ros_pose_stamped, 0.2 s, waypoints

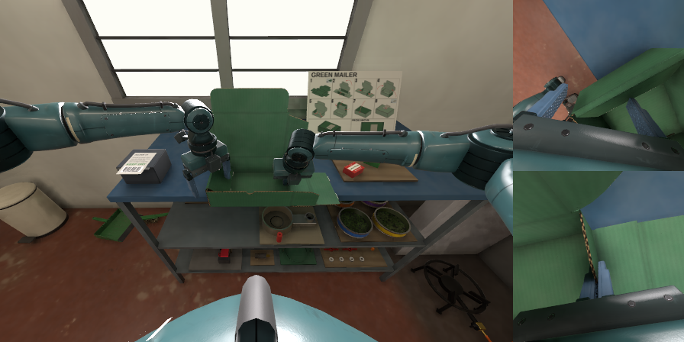R 544 -104 838, 39 1 -92, 4 -100 1, 2. L 490 132 881, 1 0 -100, 70 -71 1, 100. Base. Head 0 40. Camera 113 0 1247, 77 0 -64, 0 -100 0
right_pose: {position: {x: 0.5438, y: -0.1035, z: 0.8380}, orientation: {x: -0.979, y: -0.020, z: -0.201, w: 0.001}}
right_gripper: {position: 0.0023}
left_pose: {position: {x: 0.4903, y: 0.1319, z: 0.8807}, orientation: {x: 0.925, y: 0.380, z: 0.004, w: 0.003}}
left_gripper: {position: 0.1004}
base: {forward: 0.0000, left: 0.0000, turn_left: 0.000}
head: {pan: -0.001, tilt: 0.700}

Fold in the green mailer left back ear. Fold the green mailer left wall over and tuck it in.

right_pose: {position: {x: 0.5419, y: -0.1039, z: 0.8270}, orientation: {x: -0.981, y: -0.023, z: -0.192, w: -0.003}}
right_gripper: {position: 0.0000}
left_pose: {position: {x: 0.4997, y: 0.1357, z: 0.8756}, orientation: {x: 0.946, y: 0.323, z: 0.032, w: 0.005}}
left_gripper: {position: 0.0604}
